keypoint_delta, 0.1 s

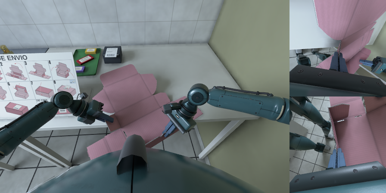R 89 511 244, -42 88 -24, -52 -2 86, 2. L -156 527 312, 67 74 4, 73 -68 8, 2. Base. Head -4 49. Camera 1395, 0 76 65, 100 0 0

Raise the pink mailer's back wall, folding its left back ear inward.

R501500508489498510497498504 L525484511475521524478511531 B500500500 E500499
